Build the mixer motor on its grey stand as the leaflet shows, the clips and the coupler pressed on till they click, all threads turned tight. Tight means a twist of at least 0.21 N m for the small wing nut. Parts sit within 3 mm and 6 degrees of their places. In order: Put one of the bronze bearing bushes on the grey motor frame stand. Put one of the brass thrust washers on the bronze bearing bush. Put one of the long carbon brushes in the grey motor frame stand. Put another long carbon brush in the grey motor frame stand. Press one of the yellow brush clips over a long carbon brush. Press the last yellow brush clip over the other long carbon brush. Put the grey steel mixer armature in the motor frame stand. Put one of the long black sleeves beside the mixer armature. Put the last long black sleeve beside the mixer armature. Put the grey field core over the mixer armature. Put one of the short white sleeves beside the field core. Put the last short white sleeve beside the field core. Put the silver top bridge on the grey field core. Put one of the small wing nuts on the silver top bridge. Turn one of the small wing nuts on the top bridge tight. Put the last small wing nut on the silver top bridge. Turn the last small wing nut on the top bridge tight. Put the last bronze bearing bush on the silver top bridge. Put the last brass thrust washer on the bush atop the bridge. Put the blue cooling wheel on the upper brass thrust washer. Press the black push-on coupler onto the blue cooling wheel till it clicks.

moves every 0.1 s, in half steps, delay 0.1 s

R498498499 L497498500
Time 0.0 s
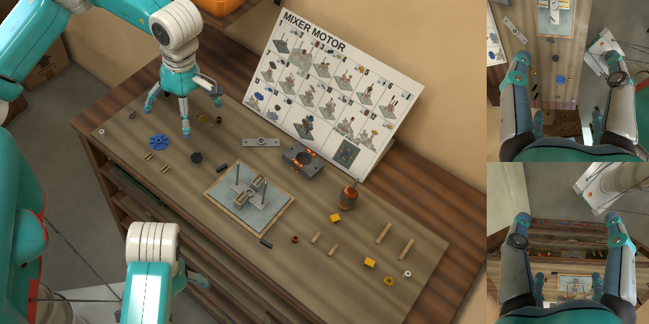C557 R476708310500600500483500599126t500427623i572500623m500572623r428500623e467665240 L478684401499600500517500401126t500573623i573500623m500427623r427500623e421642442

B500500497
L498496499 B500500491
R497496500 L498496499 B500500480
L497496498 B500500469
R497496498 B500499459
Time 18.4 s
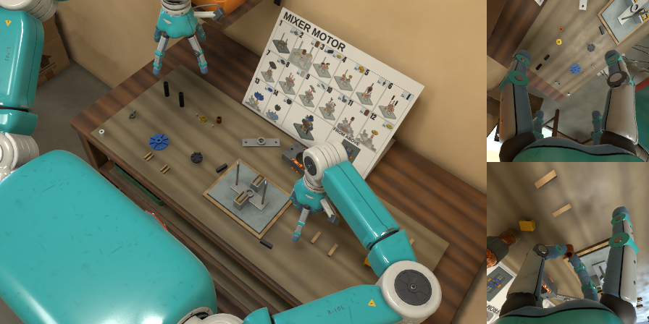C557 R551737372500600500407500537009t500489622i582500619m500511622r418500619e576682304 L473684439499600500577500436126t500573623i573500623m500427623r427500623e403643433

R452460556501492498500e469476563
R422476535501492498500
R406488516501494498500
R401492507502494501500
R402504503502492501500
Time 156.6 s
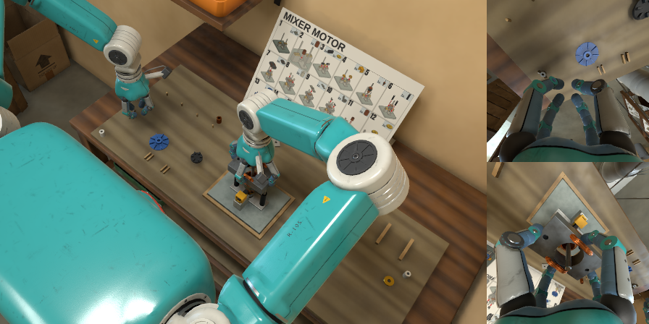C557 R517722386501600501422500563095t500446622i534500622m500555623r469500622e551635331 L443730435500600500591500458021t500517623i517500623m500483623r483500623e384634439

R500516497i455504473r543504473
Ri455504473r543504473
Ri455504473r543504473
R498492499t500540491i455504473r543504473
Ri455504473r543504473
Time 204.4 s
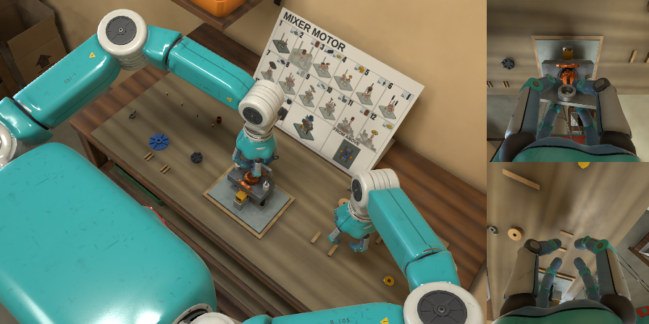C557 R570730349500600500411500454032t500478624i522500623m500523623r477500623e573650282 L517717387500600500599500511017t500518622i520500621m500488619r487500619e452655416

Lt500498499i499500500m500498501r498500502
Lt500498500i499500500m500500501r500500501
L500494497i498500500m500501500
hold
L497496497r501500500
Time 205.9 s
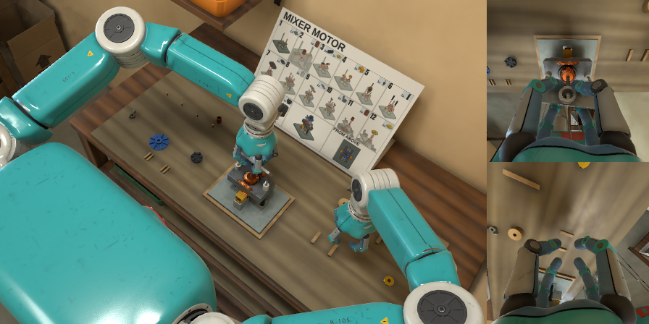C557 R570730349500600500411500454032t500478624i522500623m500523623r477500623e573650282 L517713387500600500599500511014t500516622i517500622m500488622r486500622e451653416

hold
hold
Lr501500500
hold
Lt500498499i497500499
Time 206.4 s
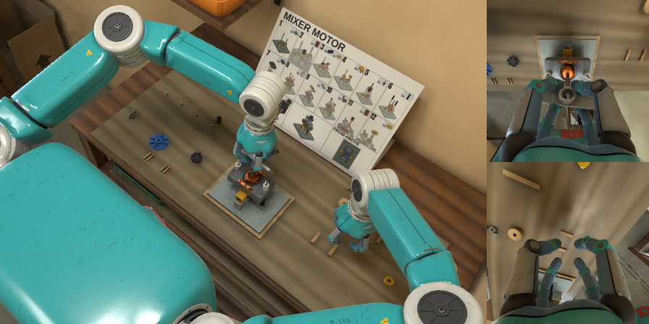C557 R570730349500600500411500454032t500478624i522500623m500523623r477500623e573650282 L517711387500600500599500511014t500515622i516500622m500488621r487500621e451652415

hold
hold
L498478499m500502499
L496462502m500503499r502500499
L488476521t500498499
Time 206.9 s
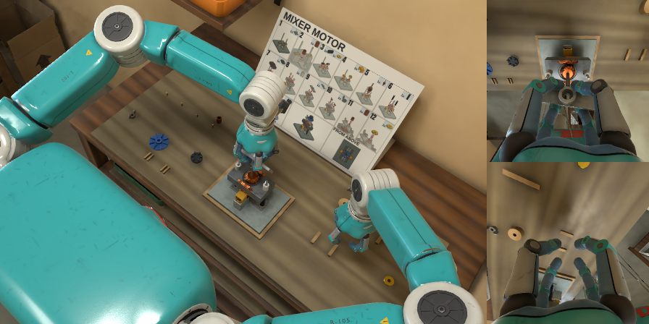C557 R570730349500600500411500454032t500478624i522500623m500523623r477500623e573650282 L517710387500600500599500511014t500515622i516500622m500488621r487500622e451651415

L479508545i497500498
L476534558i496500498
L476546561
L476552558
L474554557
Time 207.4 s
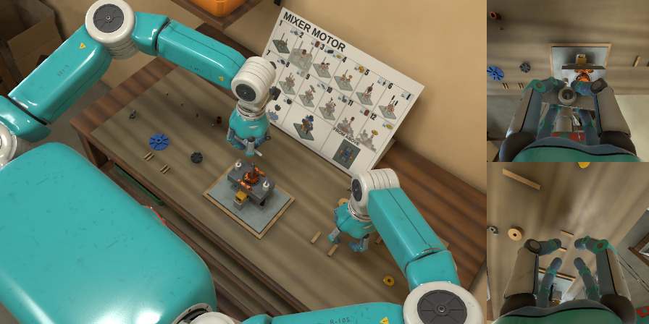C557 R570730349500600500411500454032t500478624i522500623m500523623r477500623e573650282 L513713398500600500599500511013t500515622i516500621m500488621r487500621e445653423

L475554559
L475554559
L476552558
L476552558
L476552558
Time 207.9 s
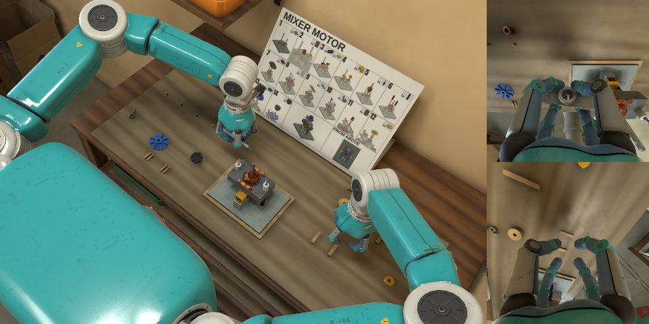C557 R570730349500600500411500454032t500478624i522500623m500523623r477500623e573650282 L506729414500600500599500511013t500515622i516500621m500488621r487500621e437662432

L476552558
L478558549
L481562539
L491554521
L498540506
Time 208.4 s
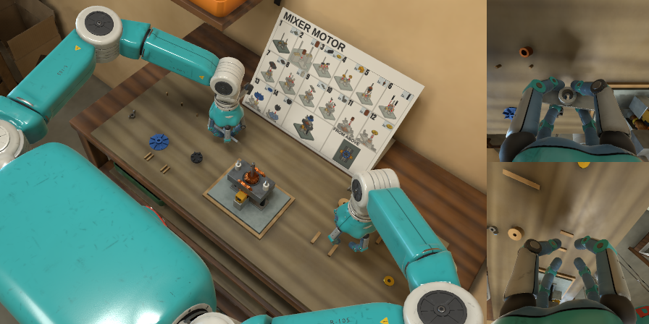C557 R570730349500600500411500454032t500478624i522500623m500523623r477500623e573650282 L500745428500600500599500511013t500515622i516500621m500488621r487500621e431671437

L500524497t500497499
L498514499
L498510499
L498506499
L498502499m500503498
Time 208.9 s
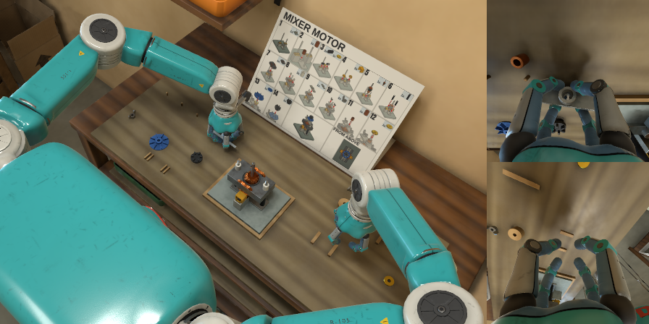C557 R569730349500600500411500454032t500478624i522500623m500523623r477500623e573650282 L500753429500600500599500511013t500515622i516500621m500488621r487500621e432676437

hold
hold
hold
Lt500499500i498500500m500501500r501500500
Lt500501500i500500501m500500501r499500500
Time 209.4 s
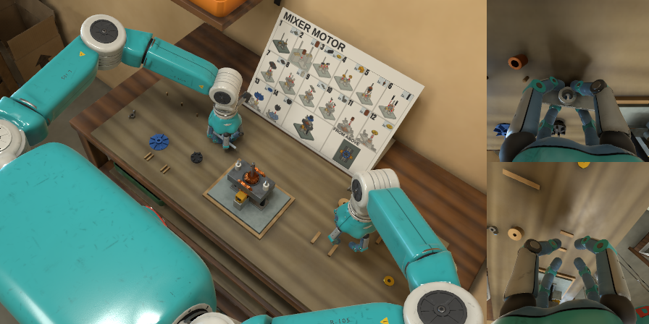C557 R570730349500600500411500454032t500478624i522500623m500523623r477500623e573650282 L500753429500600500599500511012t500515622i516500621m500489621r487500621e432676437

L498498499t500502500i502500500m500498500r498500500
Lt500503500i503500500m500497500r497500500
Lt500504500i504500500m500496500r496500500
Lt500508500i509500500m500489500r491500500
Lt500516500i518500501m500481501r482500501
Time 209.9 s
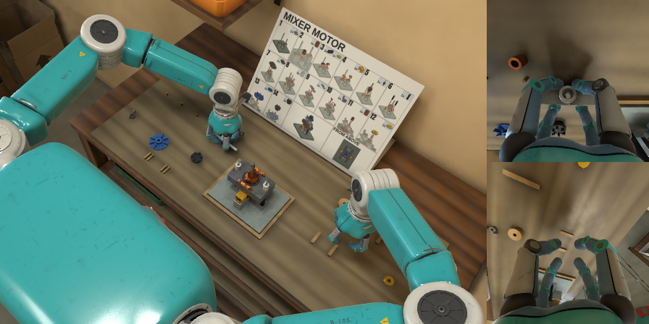C557 R570730349500600500411500454032t500478624i522500623m500523623r477500623e573650282 L500753429500600500599500511019t500518622i518500622m500486622r485500621e432676437

Lt500518500i520500501m500478501r479500501
Lt500514501i514500501
Lm500490501r490500501
hold
Lt500501500
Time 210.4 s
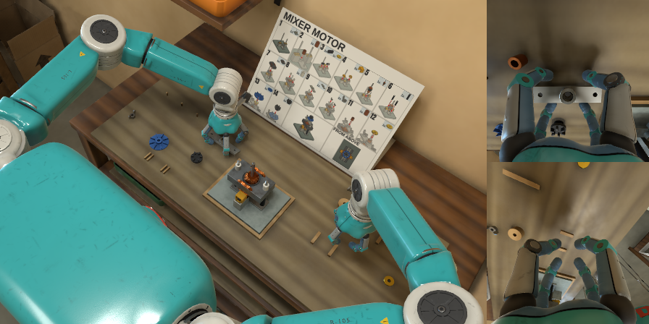C557 R570730349500600500411500454032t500478624i522500623m500523623r477500623e573650282 L500753429500600500599500511061t500538623i538500623m500463623r463500623e432676437

hold
L498496496
hold
L497498497
L497498497
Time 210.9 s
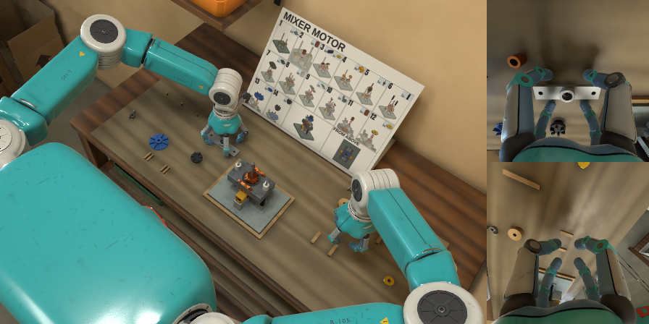C557 R570730349500600500411500454032t500478624i522500623m500523623r477500623e573650282 L500753429500600500599500511063t500539623i538500623m500462623r462500623e432676437

hold
L498496496
L497496495
hold
L497498497
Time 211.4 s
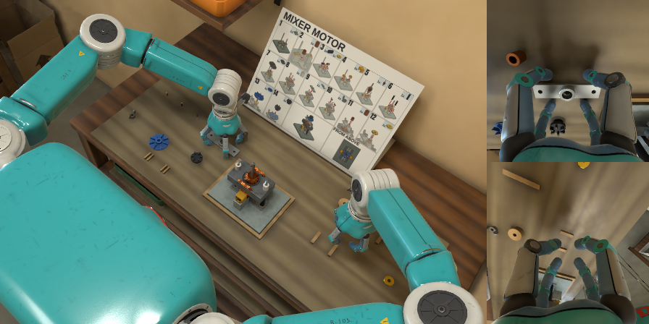C557 R570730349500600500411500454032t500478624i522500623m500523623r477500623e573650282 L499753428500600500599500511063t500539623i538500623m500462623r462500623e432676437

L497498497
L497498497
L497498497
L497496497
L498496496
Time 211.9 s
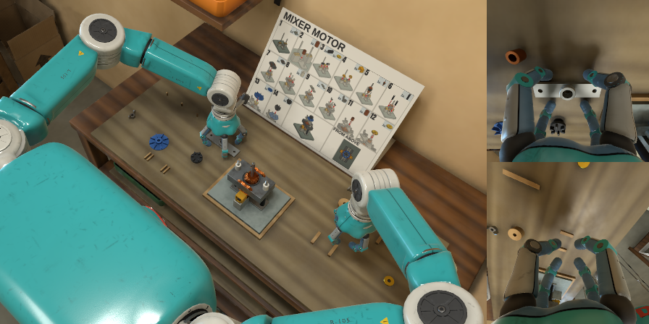C557 R570730349500600500411500454032t500478624i522500623m500523623r477500623e573650282 L499753428500600500599500511063t500539623i538500623m500462623r462500623e431676437

hold
hold
L498498499
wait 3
L497498500
L497500500
hold
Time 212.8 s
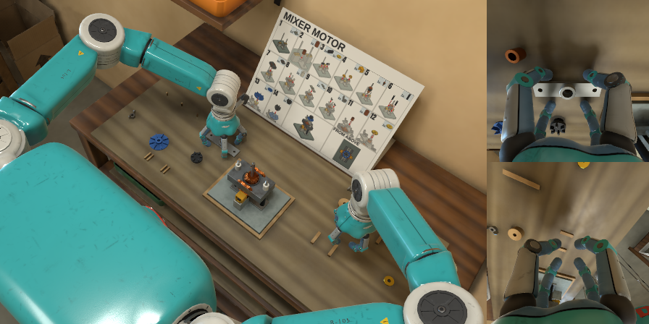C557 R570730349500600500411500454032t500478624i522500623m500523623r477500623e573650282 L498753428500600500599500511063t500539623i538500623m500462623r462500623e431676438

Lm500499500
L500500500
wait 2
L498498499t500495500i495500500m500505500r505500500
L498496499
Lt500495500r505500500
Lt500495500i495500500m500505500r505500500
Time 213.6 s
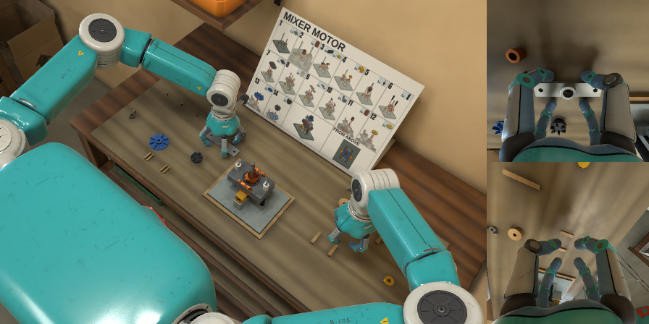C557 R570730349500600500411500454032t500478624i522500623m500523623r477500623e573650282 L498753428500600500599500511056t500535623i535500623m500465623r465500623e431676438

Lt500495500i495500500m500505500r505500500
Lt500495500i495500500m500505500r505500500
Lt500495500i495500500m500505500r505500500
Lt500495500i495500500m500505500r505500500
Lt500495500i495500500m500505500r505500500
